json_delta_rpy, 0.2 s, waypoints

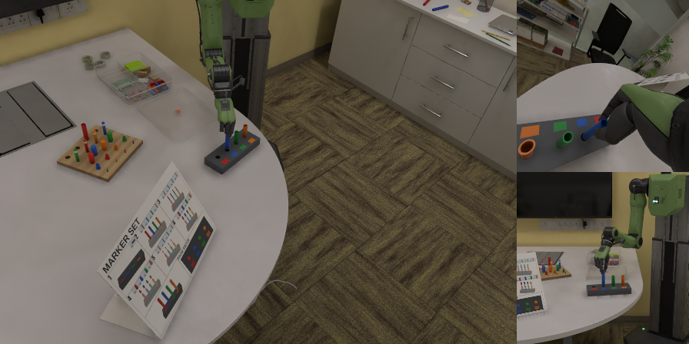R 511 -139 125, 0 0 -100, 100 5 0, 5, tips 15 32 124, 16 58 125, 7 45 62, -10 43 56. Base. Camera 1829 -356 1247, -69 18 -70, 18 98 8

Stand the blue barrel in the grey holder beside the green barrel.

{"arm": {"position": {"x": -0.5, "y": 0.7, "z": -8.1}, "rotation": {"roll": 0.0, "pitch": -0.1, "yaw": 0.0}, "grip": 0.00, "thumb": {"thumb_x": 1.8, "thumb_y": 12.7, "thumb_z": -3.6}, "index": {"index_x": 2.0, "index_y": -12.0, "index_z": -3.8}, "ring": {"ring_x": 0.0, "ring_y": 0.1, "ring_z": 0.0}}}
